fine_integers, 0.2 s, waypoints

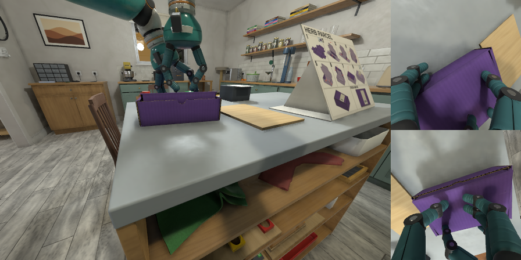R 563 -51 228, 2 0 -100, 19 98 1, 26, tips 0 -22 145, 12 21 147, -12 21 147. L 658 -44 197, 6 -39 -92, -44 -84 32, 101, tips 0 58 146, 12 -60 147, -12 -60 147. Base. Camera 193 -16 251, 91 -16 -38, -17 -98 0
56312,-5062,22767,3057,31080,51,2627,0,-2237,14538,1152,2051,14658,-1151,2148,14681,65809,-4416,19689,26893,-6097,2117,10100,0,5820,14642,1152,-5994,14708,-1151,-5988,14684,0,0,0

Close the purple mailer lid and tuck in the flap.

56322,-5042,20941,3056,31057,67,2753,0,-2305,14591,1152,2050,14696,-1152,2175,14684,65809,-4416,19489,26950,-6124,2166,10373,0,6091,14561,1151,-6023,14704,-1152,-5934,14684,-1,-4,1
